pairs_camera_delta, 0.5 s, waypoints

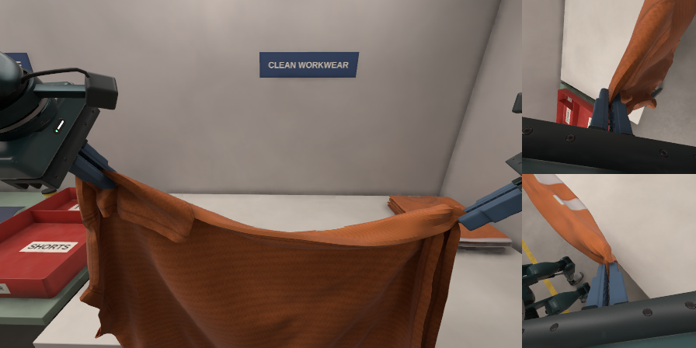R 294 62 324, -53 62 59, 51 -32 80, 4. L -222 6 331, 8 51 86, -4 86 -51, 4. Base. Head 3 22. Camera 1354, 0 -93 -37

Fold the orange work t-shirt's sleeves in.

R: position x=+0 y=+46 z=+19 rotation rx=+0.0 ry=-0.1 rz=+0.0 grip=-2 | L: position x=+0 y=+46 z=+19 rotation rx=+0.0 ry=+0.0 rz=+0.0 grip=-1
